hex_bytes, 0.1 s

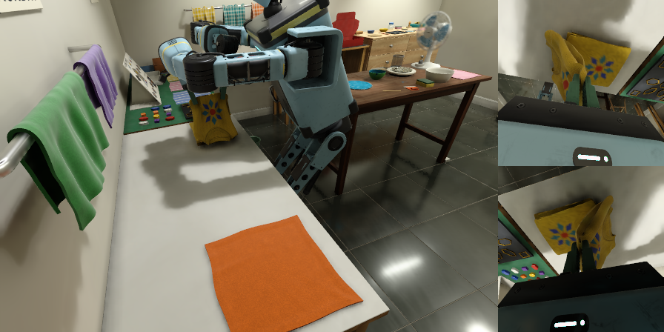R -137 375 1104, -20 98 -7, 33 0 -94, 7. L -253 375 1061, 21 98 6, -32 1 95, 8. Base. Camera 1349, -3 56 83, 100 5 0

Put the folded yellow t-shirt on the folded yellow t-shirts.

81179B853800800800F52813863855800800800F65800800800
